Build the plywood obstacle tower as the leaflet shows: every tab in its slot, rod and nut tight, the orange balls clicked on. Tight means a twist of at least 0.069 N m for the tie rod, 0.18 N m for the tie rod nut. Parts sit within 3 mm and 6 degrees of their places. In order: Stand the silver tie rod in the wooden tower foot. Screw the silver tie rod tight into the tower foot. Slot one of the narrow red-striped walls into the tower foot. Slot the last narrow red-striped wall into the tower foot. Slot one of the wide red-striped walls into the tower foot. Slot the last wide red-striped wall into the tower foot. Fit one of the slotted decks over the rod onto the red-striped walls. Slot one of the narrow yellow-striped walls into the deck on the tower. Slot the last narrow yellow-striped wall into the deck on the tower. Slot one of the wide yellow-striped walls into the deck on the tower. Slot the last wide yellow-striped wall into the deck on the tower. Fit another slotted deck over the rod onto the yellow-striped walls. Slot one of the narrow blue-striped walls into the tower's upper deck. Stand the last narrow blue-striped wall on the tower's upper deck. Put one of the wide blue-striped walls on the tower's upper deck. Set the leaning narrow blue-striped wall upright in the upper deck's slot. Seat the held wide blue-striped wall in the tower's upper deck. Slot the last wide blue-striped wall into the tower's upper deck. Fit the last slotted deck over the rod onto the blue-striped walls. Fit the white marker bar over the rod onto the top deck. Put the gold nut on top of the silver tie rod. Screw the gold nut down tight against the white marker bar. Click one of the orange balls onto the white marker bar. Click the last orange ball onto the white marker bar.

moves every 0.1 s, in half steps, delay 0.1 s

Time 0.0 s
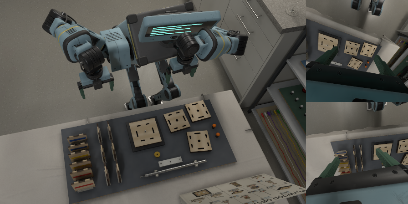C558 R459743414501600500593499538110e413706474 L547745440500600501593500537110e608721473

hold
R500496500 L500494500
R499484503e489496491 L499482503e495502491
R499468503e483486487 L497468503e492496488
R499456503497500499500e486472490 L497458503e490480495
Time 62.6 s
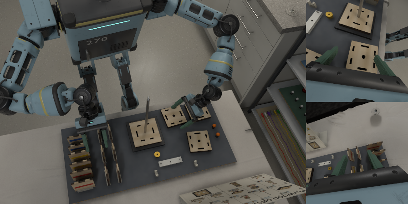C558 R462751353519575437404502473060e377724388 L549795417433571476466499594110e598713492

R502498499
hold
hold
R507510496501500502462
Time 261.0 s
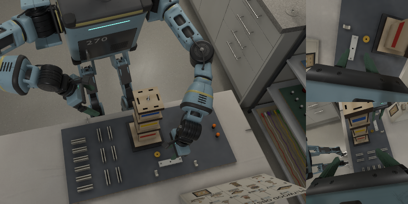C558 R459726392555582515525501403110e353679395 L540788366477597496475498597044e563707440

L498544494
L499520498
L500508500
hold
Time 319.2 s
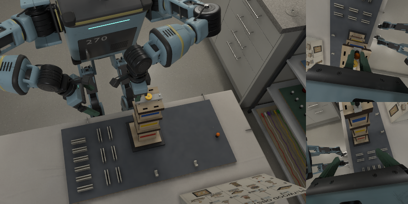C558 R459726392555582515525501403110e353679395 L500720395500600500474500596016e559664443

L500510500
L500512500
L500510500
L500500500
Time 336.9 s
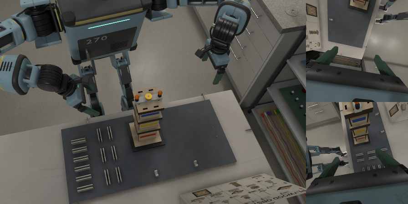C558 R459726392555582515525501403110e353678395 L571711424499600501474499597110e597672494

done
